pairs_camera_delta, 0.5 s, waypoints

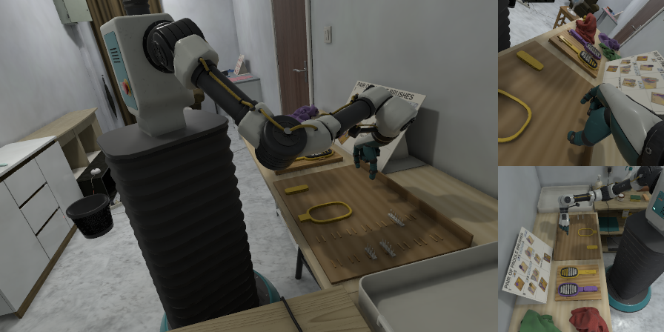R 358 11 856, 14 89 42, -17 -40 90, 43, tips 15 7 124, 15 87 125, 6 43 74, -10 40 66, -21 39 60. Base. Camera 525, -14 -89 -42

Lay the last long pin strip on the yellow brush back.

position x=+33 y=+67 z=-110 rotation rx=-0.1 ry=+0.0 rz=+0.1 grip=+1 thumb thumb_x=-1 thumb_y=+1 thumb_z=+0 index index_x=+0 index_y=+0 index_z=+0 middle middle_x=+0 middle_y=+0 middle_z=+0 ring ring_x=+0 ring_y=+0 ring_z=+0 little little_x=+0 little_y=+0 little_z=+0 | base forward=+0 left=+0 turn_left=+0.0
